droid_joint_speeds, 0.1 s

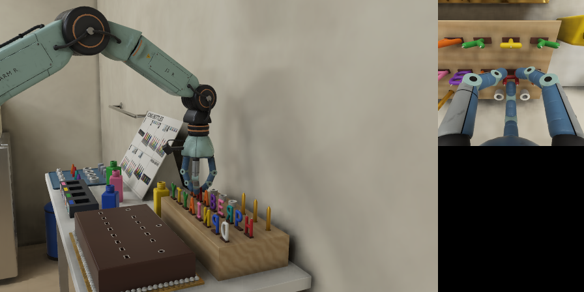R joints -12 47 70 -1 59 -48, 607 128 115, -1 0 -100, 49 87 0, 18, tips 0 -16 147, 15 9 147, -15 9 147. Torso joints 315. Base. Camera 175 -924 433, 42 89 -17, 91 -42 2

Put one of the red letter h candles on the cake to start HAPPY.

[0.00, 0.01, -0.01, 0.00, 0.00, 0.00, 0.94, 0.000, 0.016, 0.000, -0.018, -0.008, 0.000, 0.015, -0.008, 0.000, 0.000, 0.000, 0.000, 0.00]
